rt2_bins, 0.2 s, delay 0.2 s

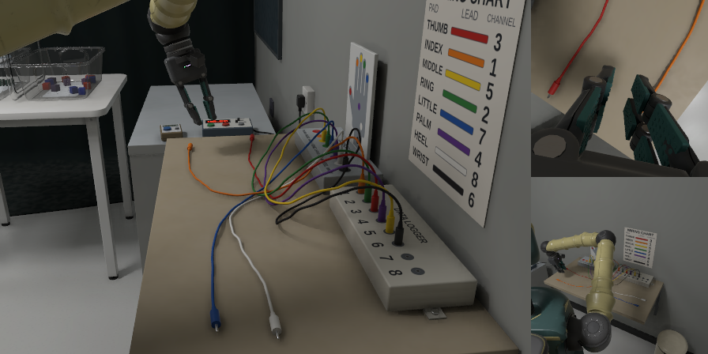R 777 132 894, 20 -25 -95, -94 23 -26, 23. Base. Camera 242 -920 1219, 52 76 -38, 83 -56 0

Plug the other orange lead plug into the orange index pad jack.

0 122 133 120 147 140 109 202 128 128 128
